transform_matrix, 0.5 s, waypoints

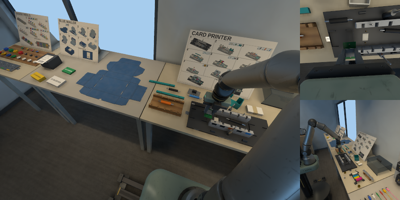R 477 6 101, 0 0 -100, 1 -100 0, 27. Base. Head 20 51. Camera 4 176 671, 60 21 -77, 34 -94 0
matrix: 1.000 0.015 0.000 0.477 0.015 -1.000 0.004 0.006 0.000 -0.004 -1.000 0.101; gripper: 0.027
base: 0.000 0.000 0.000
head: 0.344 0.882

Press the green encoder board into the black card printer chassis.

matrix: 1.000 0.001 0.000 0.503 0.001 -1.000 0.001 -0.062 0.000 -0.001 -1.000 0.062; gripper: 0.000
